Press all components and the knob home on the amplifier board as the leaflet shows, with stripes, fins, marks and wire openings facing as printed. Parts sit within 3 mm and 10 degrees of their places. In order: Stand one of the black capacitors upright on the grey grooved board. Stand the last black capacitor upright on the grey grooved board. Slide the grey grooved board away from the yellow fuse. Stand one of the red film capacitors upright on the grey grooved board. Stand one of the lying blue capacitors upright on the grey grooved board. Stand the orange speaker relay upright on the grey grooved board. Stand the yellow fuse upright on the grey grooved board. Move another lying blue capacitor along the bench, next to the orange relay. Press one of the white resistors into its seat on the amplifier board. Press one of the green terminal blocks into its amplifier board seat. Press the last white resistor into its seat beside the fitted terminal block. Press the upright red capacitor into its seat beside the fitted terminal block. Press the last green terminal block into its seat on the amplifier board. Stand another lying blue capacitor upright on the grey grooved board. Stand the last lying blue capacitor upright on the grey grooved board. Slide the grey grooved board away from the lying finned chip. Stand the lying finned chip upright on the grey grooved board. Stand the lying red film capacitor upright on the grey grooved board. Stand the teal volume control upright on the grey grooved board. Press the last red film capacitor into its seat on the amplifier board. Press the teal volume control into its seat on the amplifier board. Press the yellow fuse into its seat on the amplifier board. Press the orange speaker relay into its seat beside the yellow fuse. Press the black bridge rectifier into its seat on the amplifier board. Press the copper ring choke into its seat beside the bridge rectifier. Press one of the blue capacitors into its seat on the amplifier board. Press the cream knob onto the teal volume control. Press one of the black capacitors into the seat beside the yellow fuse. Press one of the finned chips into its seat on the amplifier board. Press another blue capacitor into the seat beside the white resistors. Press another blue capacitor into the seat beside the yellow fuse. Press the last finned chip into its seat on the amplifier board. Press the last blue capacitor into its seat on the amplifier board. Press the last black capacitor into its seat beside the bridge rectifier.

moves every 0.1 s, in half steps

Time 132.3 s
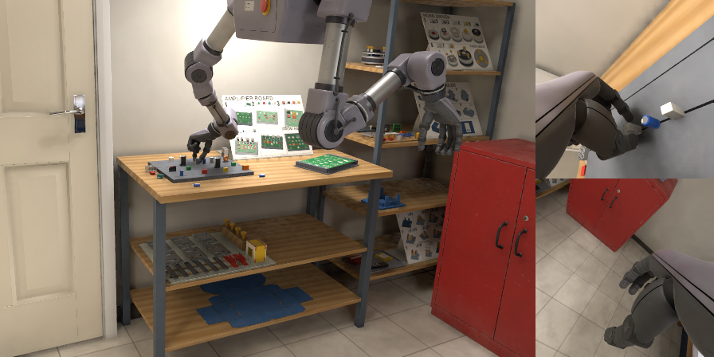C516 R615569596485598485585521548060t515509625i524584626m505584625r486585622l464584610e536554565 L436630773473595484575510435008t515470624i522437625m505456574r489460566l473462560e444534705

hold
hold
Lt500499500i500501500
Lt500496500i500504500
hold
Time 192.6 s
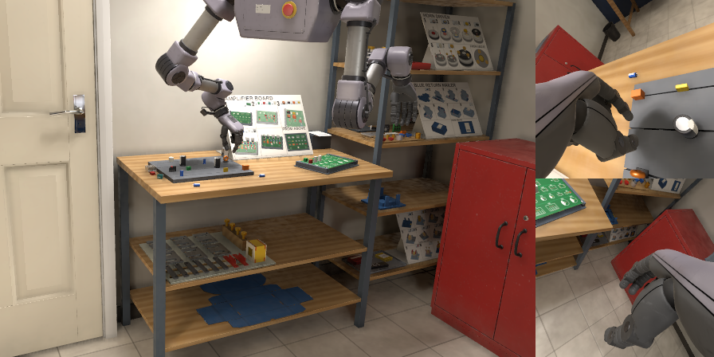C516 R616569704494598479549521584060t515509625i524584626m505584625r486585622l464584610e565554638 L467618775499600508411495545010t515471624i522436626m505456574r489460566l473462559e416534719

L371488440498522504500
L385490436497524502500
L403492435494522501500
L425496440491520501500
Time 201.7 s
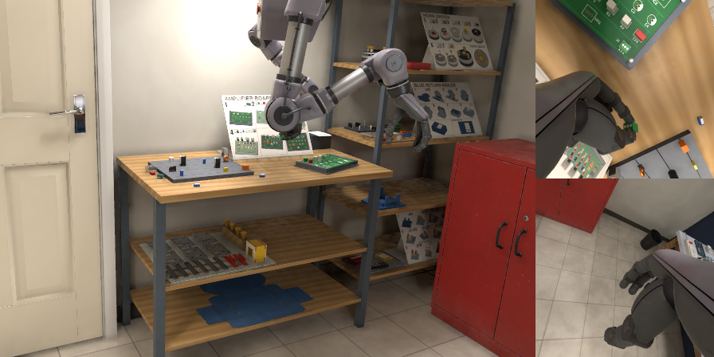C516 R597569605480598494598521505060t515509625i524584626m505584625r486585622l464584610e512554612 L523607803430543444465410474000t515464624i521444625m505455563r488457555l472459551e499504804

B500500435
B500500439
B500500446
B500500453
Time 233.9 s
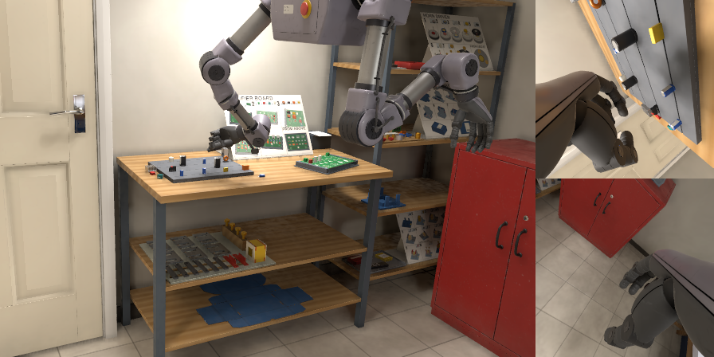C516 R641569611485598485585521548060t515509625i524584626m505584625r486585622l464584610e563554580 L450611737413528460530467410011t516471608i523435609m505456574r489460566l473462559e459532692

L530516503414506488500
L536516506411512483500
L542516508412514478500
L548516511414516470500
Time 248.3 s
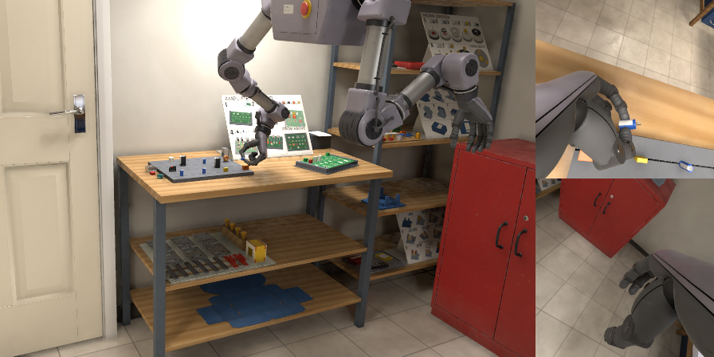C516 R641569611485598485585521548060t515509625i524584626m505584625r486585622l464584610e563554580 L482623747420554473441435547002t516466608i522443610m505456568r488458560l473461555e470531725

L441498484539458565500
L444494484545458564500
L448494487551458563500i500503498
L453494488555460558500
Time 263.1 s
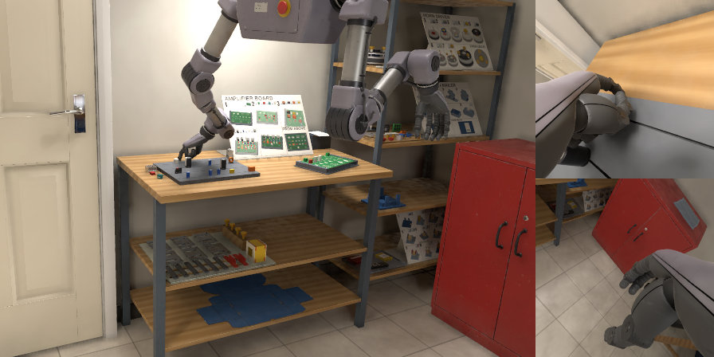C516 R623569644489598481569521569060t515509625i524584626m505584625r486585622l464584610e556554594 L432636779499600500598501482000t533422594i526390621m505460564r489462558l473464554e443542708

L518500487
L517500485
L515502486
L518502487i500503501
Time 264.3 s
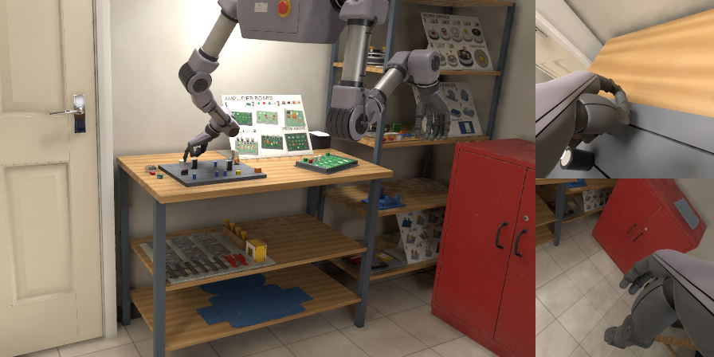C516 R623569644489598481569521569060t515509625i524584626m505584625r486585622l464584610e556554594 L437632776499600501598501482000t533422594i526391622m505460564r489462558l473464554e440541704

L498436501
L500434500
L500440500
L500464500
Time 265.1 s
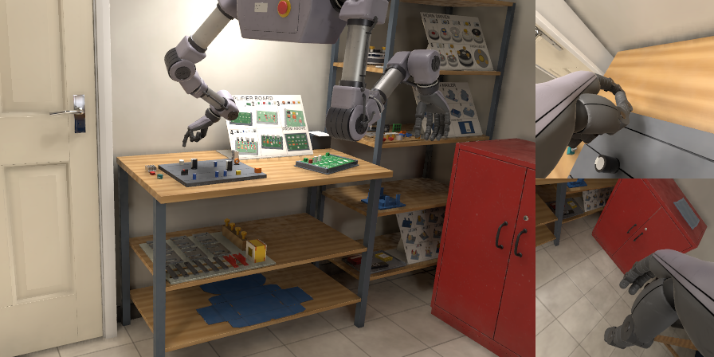C516 R623569644489598481569521569060t515509625i524584626m505584625r486585622l464584610e556554594 L437618776499600500598501482000t533422594i526390621m505460564r489462558l473464554e428532706

L500482500
L500486500
hold
hold
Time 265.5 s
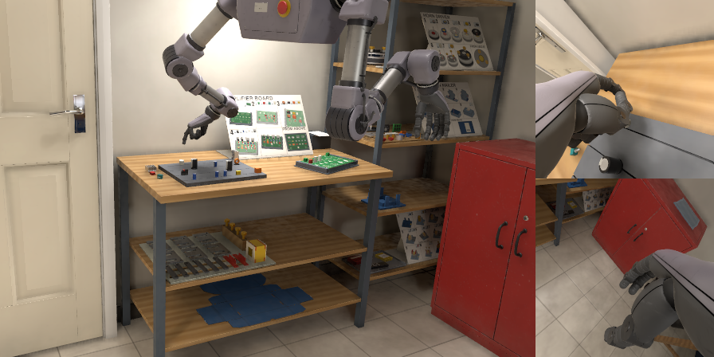C516 R623569644489598481569521569060t515509625i524584626m505584625r486585622l464584610e556554594 L437615776499600500598501482000t533422594i526390621m505460564r489462558l473464554e426530707

hold
hold
Lt500506508i500500501m500500501
Lt497526523i500502502m500499504r500500502l500500501
Lt490562531i499505503m500498507r500499504l500500502
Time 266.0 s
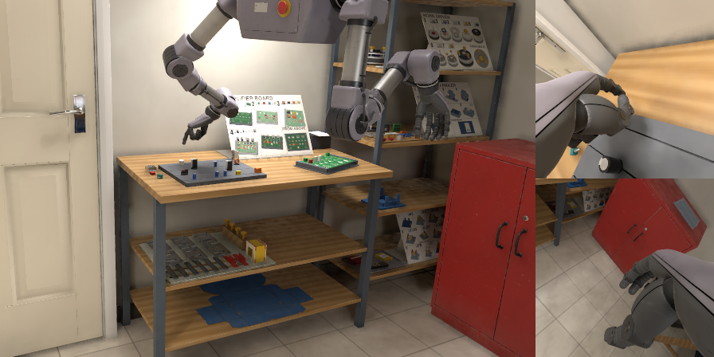C516 R623569644489598481569521569060t515509625i524584626m505584625r486585622l464584610e556554594 L437615776499600500598501482000t532430604i526390622m505460565r489462559l473464554e426530707

Lt486570522m500499507r500498506l500499504
Lt487557507m500499506r500498506l500499504
Lt491533497m500498504l500499503
Lt496517496
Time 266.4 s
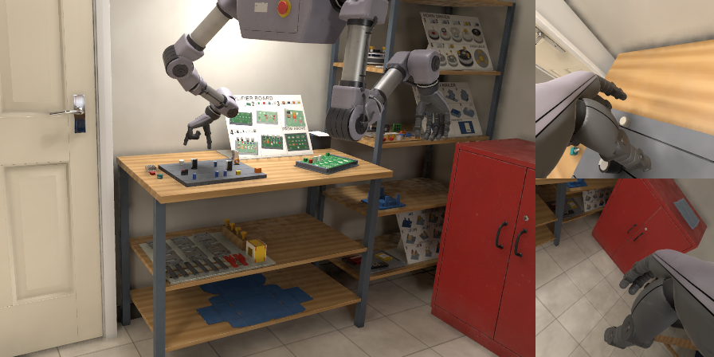C516 R623569644489598481569521569060t515509625i524584626m505584625r486585622l464584610e556554594 L437615776499600500598501482057t518499626i526395624m505458573r489461565l473463558e426530707

Lt498509498l500500501
Lt499503500i500502501
L500484500t499492501i499508501
L500460500t500488501i499511501
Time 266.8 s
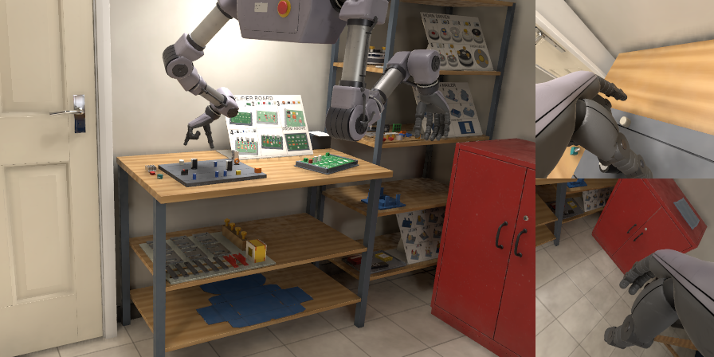C516 R623569644489598481569521569060t515509625i524584626m505584625r486585622l464584610e556554594 L437615776500600500598500482070t515511624i526396625m505456574r489460566l473463559e426529707

L498442504t500488500i499511500
L497438502t500492500i499510500
L500456500i499510500
L502480499t500498498i499510500
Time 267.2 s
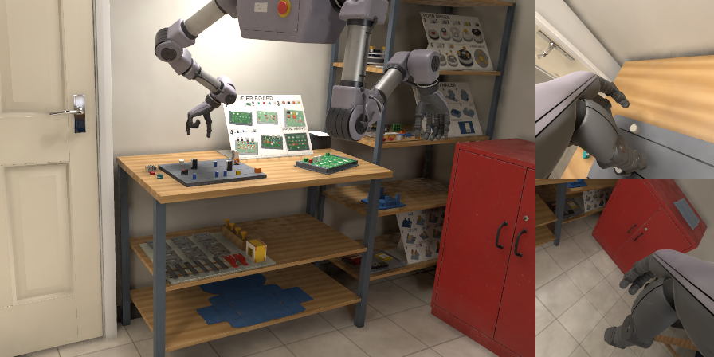C516 R623569644489598482569521569060t515509625i524584626m505584625r486585622l464584610e556554594 L436603776499600501598501482046t515496625i524413626m505456574r489460566l473463559e417516714

Lt500495500i499510500
L500500500t500492500i500505500
Lt500490500i500505500
Lt499500500i500501500
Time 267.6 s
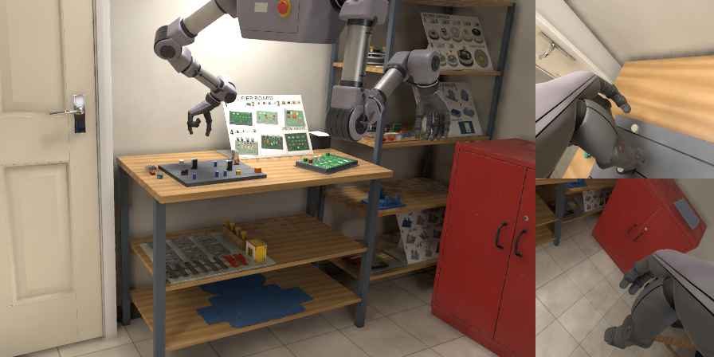C516 R623569644489598481569521569060t515509625i524584626m505584625r486585622l464584610e556554594 L437603776499600500598501482034t515488624i523422626m505456574r489460566l473463559e417515714

Lt500498500i500507499m500500499r500499499l500500499 B495507506
Lt500501500i500502500m500500501r500499500l500499500 B488518515
Lt500496500m500500501l500500501 B479530525
Lt500495500l500500501 B472539532
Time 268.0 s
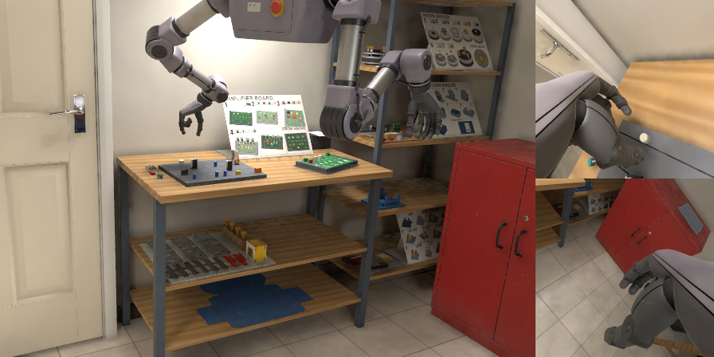C516 R616569649490598481567521571060t515509625i524584626m505584625r486585622l464584610e550554596 L424603774499600500599501486031t515487624i523426626m505456575r489459566l473462559e407515712

Lt500495500r500501500 B466547539
Li500503500m500500499l500500499 B463551543
Li500499500 B462552544
Li500499500 B464549542
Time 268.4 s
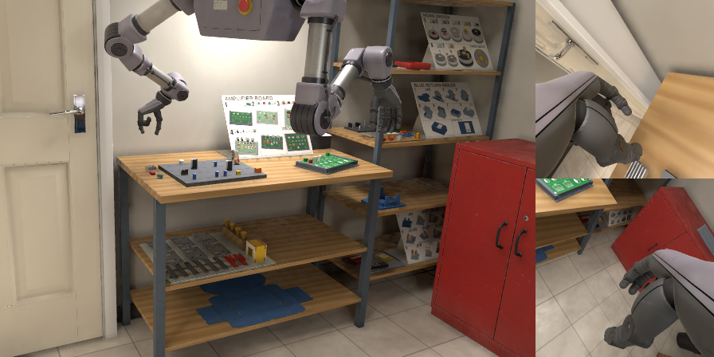C516 R588569665492598480558521579060t515509625i524584626m505584625r486585622l464584610e530554605 L383603766499600500600501498026t515483625i523427626m505456574r489460566l473462559e373515702

B469543536
B474536531
B482526522
B490515513
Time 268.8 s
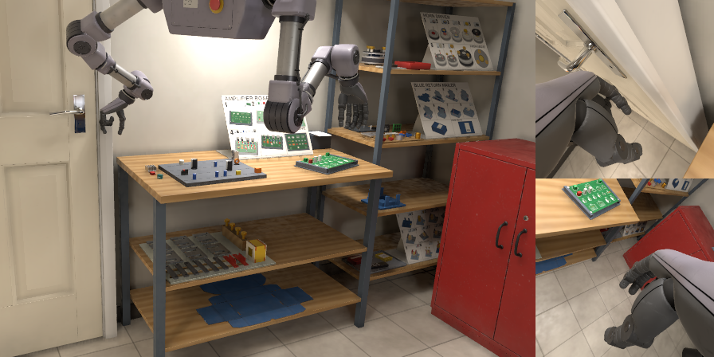C516 R568569673494598479551521584060t515509625i524584626m505584625r486585622l464584610e514554609 L355603756499600500600501507027t515483624i523425626m505456574r489460566l473462559e350515691

hold
hold
hold
hold
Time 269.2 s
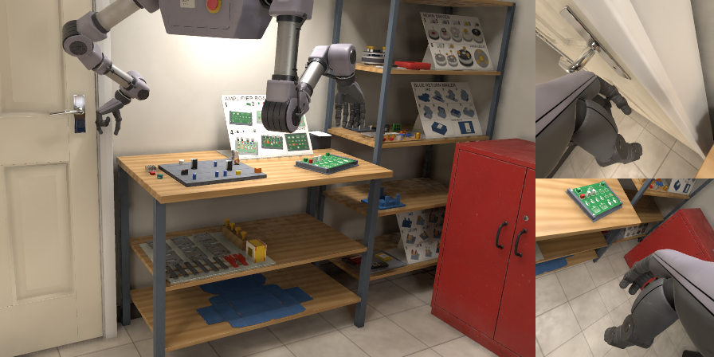C516 R566569674494598479550521584060t515509625i524584626m505584625r486585622l464584610e513554609 L352603755500600500600500508027t515483625i523425626m505456574r489460566l473462559e348515691

hold
hold
L518500503498504492500
L536498509496506486500
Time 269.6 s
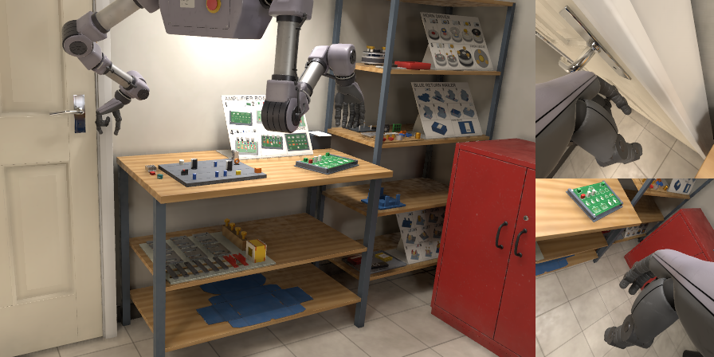C516 R565569674494598479550521584060t515509625i524584626m505584625r486585622l464584610e513554609 L353603755501600500600499507027t515483624i523425626m505456574r489460566l473462559e348515691

L552498513495510480500
L562500514495512475500
L572498515493516472500
L580494517492518467500
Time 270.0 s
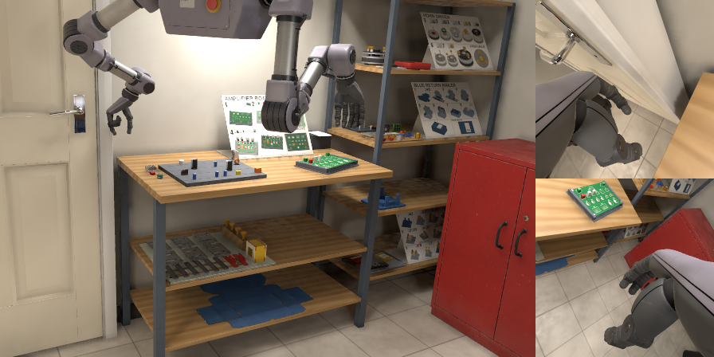C516 R565569674494598479550521584060t515509625i524584626m505584625r486585622l464584610e513554609 L364603757515599496599485500027t515483624i523425626m505456574r489460566l473462559e348514694

L591490520495522464500
L601486521494526459500
L613480521495530456500
L620470522496534454500
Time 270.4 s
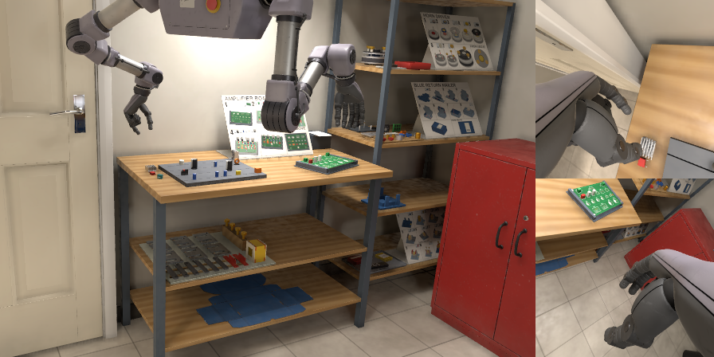C516 R565569674494598479550521584060t515509625i524584626m505584625r486585622l464584610e513554609 L387599762543589486588456483027t515483624i523425626m505456574r489460566l473462559e349514698

L630460523501540451500
L632452522504544449500
L632442519508548447500
L630434518512552446500
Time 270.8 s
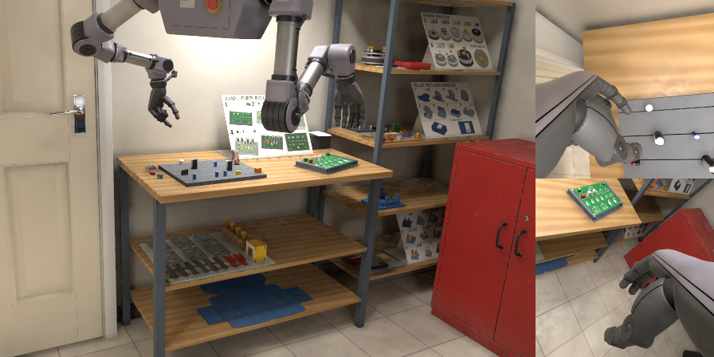C516 R565569674494598479550521584060t515509625i524584626m505584625r486585622l464584610e513554609 L415589766565571471558430458027t515483624i523425626m505456574r489460566l473462559e351515704

L629424517519556442500
L624420512525560441500
L611420511533560443500
L599422511543562444500
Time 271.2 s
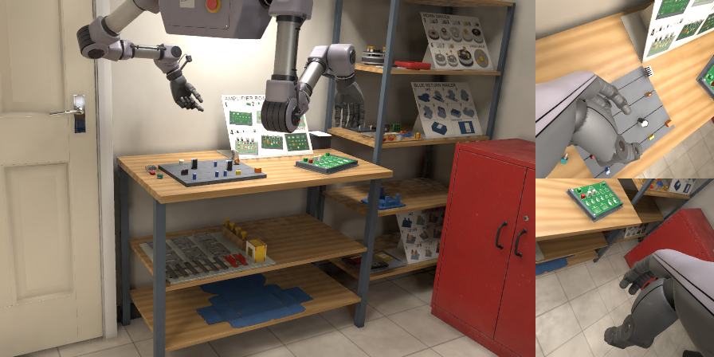C516 R565569674494598479550521584060t515509625i524584626m505584625r486585622l464584610e513554609 L441572769572550452505428431027t515483624i523425626m505456574r489460566l473462559e355518709

L573440510549558450500
L547462512552552455500
L517494513556544465500
L493524516556538473500
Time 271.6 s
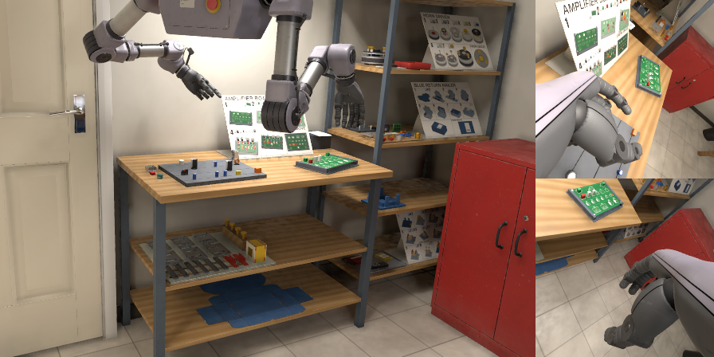C516 R565569674494598479550521584060t515509625i524584626m505584625r486585622l464584610e513554609 L452563770567547443461458418027t515483624i523425626m505456574r489460566l473462559e359521712

L462560514555532486500
L438588509554528496500
L418604500547522505500
L408608494539518511500
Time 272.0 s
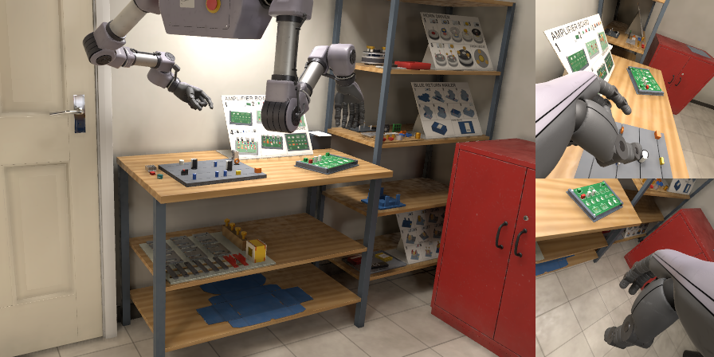C516 R565569674494598479550521584060t515509625i524584626m505584625r486585622l464584610e513554609 L443577773559563450440493420027t515483624i523425626m505456574r489460566l473462559e359523710

L399608486532516518500
L397602480526516520500
L399592474521514520500
L405582473517514520500
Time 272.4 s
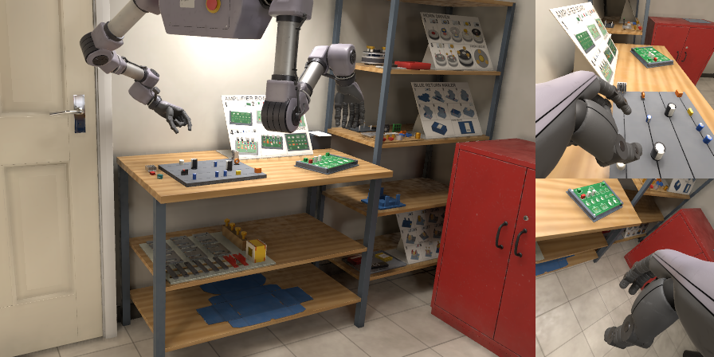C516 R565569674494598479550521584060t515509625i524584626m505584625r486585622l464584610e513554609 L419602769544581460431502428027t515483624i523425626m505456574r489460566l473462559e358523706

L414570472513512518500
L420562471510512517500
L427552471507510516500
L435546473506508515500
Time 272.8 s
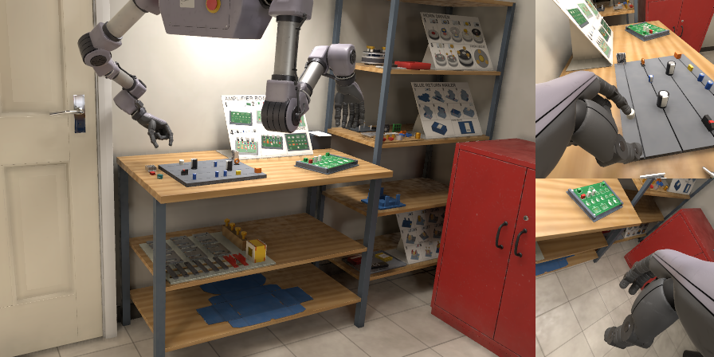C516 R565569674494598479550521584060t515509625i524584626m505584625r486585622l464584610e513554609 L403614764532587463425499433027t515483624i523425626m505456574r489460566l473462559e357524703

L443540475504508511500
L453532479503506510500
L464530487502506508500
L474532488501504506500
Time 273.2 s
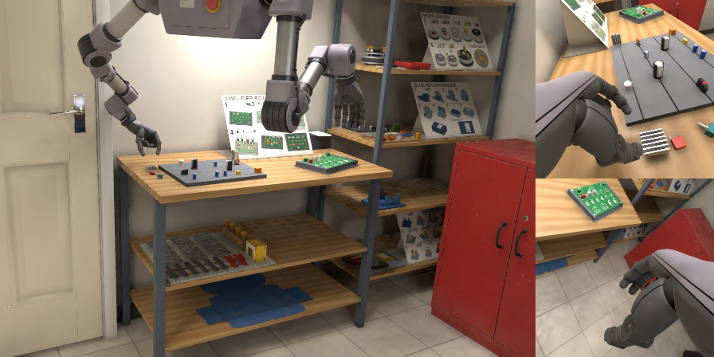C516 R565569674494598479550521584060t515509625i524584626m505584625r486585622l464584610e513554609 L391622759523591465423495437027t515483624i523425626m505456574r489460566l473462559e358525702

L489526493
L496520498
L498512501
hold
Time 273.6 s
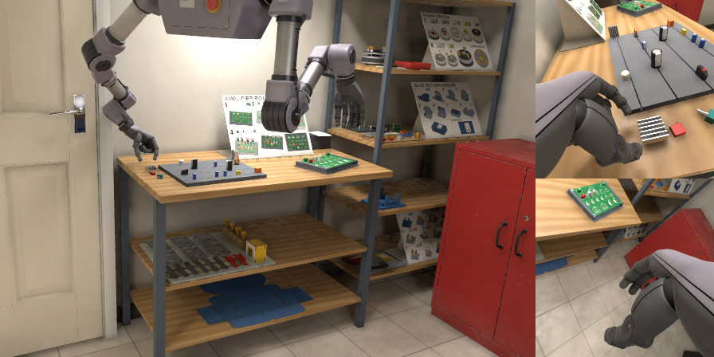C516 R565569674494598479550521584060t515509625i524584626m505584625r486585622l464584610e513554609 L389628757521591465422494438027t515483624i523425626m505456574r489460566l473462559e361528702

hold
hold
L512512481501502502500
L523524465
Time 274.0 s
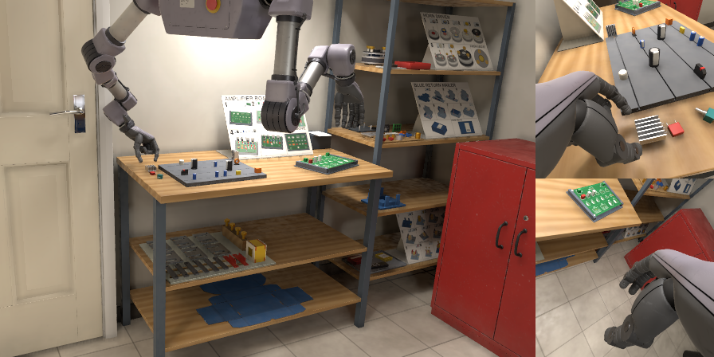C516 R565569675494598479550521584060t515509625i524584626m505584625r486585622l464584610e513554609 L390628756520591465421494438027t515483624i523425626m505456574r489460566l473462559e361529701

L523532465
L514530480
L507524491
L502518496
